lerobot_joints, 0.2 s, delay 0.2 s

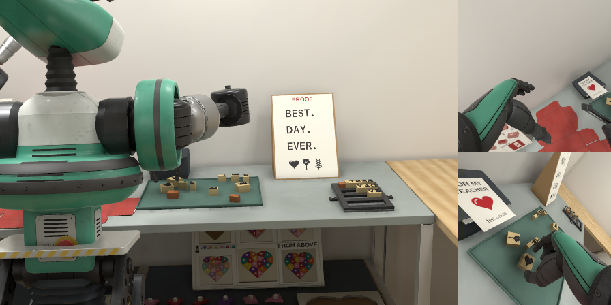R joints 99 32 -96 101 65 -114 141, 513 -153 49, -1 0 -100, 25 -97 0, 29, tips 15 17 124, 15 77 126, 6 43 74, -10 40 66, -22 39 60. L joints 115 15 -55 73 58 -108 46, 587 51 401, 0 0 -100, -100 0 0, 96, tips 15 12 123, 21 -106 124, 4 -106 125, -13 -107 122, -28 -104 102. Torso joints 185. Base. Camera -1196 -366 551, 97 2 -25, 1 -100 -4
{"right_j1.pos": 99.1, "right_j2.pos": 31.8, "right_j3.pos": -95.6, "right_j4.pos": 100.8, "right_j5.pos": 64.7, "right_j6.pos": -113.7, "right_j7.pos": 141.0, "right_grip.pos": 30, "right_thumb_x.pos": 15.0, "right_thumb_y.pos": 16.7, "right_thumb_z.pos": 124.3, "right_index_x.pos": 15.3, "right_index_y.pos": 77.3, "right_index_z.pos": 125.8, "right_middle_x.pos": 6.5, "right_middle_y.pos": 43.1, "right_middle_z.pos": 73.7, "right_ring_x.pos": -10.0, "right_ring_y.pos": 40.0, "right_ring_z.pos": 65.7, "right_little_x.pos": -21.6, "right_little_y.pos": 38.9, "right_little_z.pos": 59.8, "left_j1.pos": 115.1, "left_j2.pos": 15.1, "left_j3.pos": -54.7, "left_j4.pos": 72.9, "left_j5.pos": 58.5, "left_j6.pos": -108.1, "left_j7.pos": 45.6, "left_grip.pos": 100, "left_thumb_x.pos": 15.1, "left_thumb_y.pos": 12.0, "left_thumb_z.pos": 123.1, "left_index_x.pos": 21.1, "left_index_y.pos": -105.7, "left_index_z.pos": 124.2, "left_middle_x.pos": 4.0, "left_middle_y.pos": -106.2, "left_middle_z.pos": 125.3, "left_ring_x.pos": -12.5, "left_ring_y.pos": -106.9, "left_ring_z.pos": 121.6, "left_little_x.pos": -28.1, "left_little_y.pos": -104.4, "left_little_z.pos": 102.2, "t1.pos": 184.5, "forward.pos": 0.0, "left.pos": 0.0, "turn_left.pos": 0.0}

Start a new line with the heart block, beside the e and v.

{"right_j1.pos": 101.4, "right_j2.pos": 31.2, "right_j3.pos": -101.5, "right_j4.pos": 100.3, "right_j5.pos": 66.6, "right_j6.pos": -108.7, "right_j7.pos": 143.7, "right_grip.pos": 18, "right_thumb_x.pos": 15.1, "right_thumb_y.pos": 24.1, "right_thumb_z.pos": 123.8, "right_index_x.pos": 15.3, "right_index_y.pos": 68.3, "right_index_z.pos": 125.3, "right_middle_x.pos": 6.5, "right_middle_y.pos": 43.1, "right_middle_z.pos": 74.7, "right_ring_x.pos": -10.0, "right_ring_y.pos": 40.0, "right_ring_z.pos": 66.6, "right_little_x.pos": -20.9, "right_little_y.pos": 38.7, "right_little_z.pos": 59.4, "left_j1.pos": 115.1, "left_j2.pos": 15.1, "left_j3.pos": -54.7, "left_j4.pos": 72.9, "left_j5.pos": 58.4, "left_j6.pos": -108.0, "left_j7.pos": 45.6, "left_grip.pos": 100, "left_thumb_x.pos": 15.1, "left_thumb_y.pos": 12.0, "left_thumb_z.pos": 123.1, "left_index_x.pos": 21.1, "left_index_y.pos": -105.7, "left_index_z.pos": 124.2, "left_middle_x.pos": 4.0, "left_middle_y.pos": -106.2, "left_middle_z.pos": 125.3, "left_ring_x.pos": -12.5, "left_ring_y.pos": -106.9, "left_ring_z.pos": 121.6, "left_little_x.pos": -28.1, "left_little_y.pos": -104.4, "left_little_z.pos": 102.2, "t1.pos": 184.7, "forward.pos": 0.0, "left.pos": 0.0, "turn_left.pos": 0.0}
